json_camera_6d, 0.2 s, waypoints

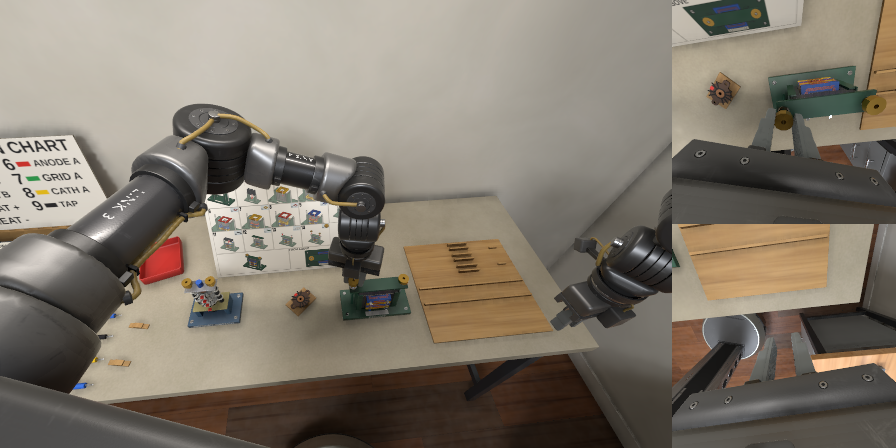R 443 187 567, 0 67 74, 98 -16 15, 22. L 43 131 699, 0 65 76, 97 19 -17, 24. Base. Camera 739, 0 -67 -74
{"right": {"position": [0.443, 0.187, 0.567], "rotation": [-0.221, -0.725, 0.653, 0.975, -0.164, 0.148], "gripper": 0.022}, "left": {"position": [0.043, 0.131, 0.699], "rotation": [0.255, -0.735, 0.629, 0.967, 0.193, -0.167], "gripper": 0.024}, "base": [0.000, 0.000, 0.000]}

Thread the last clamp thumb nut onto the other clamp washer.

{"right": {"position": [0.443, 0.187, 0.568], "rotation": [-0.221, -0.724, 0.654, 0.975, -0.164, 0.149], "gripper": 0.022}, "left": {"position": [0.043, 0.132, 0.702], "rotation": [0.256, -0.733, 0.630, 0.967, 0.194, -0.167], "gripper": 0.010}, "base": [0.000, 0.000, 0.000]}
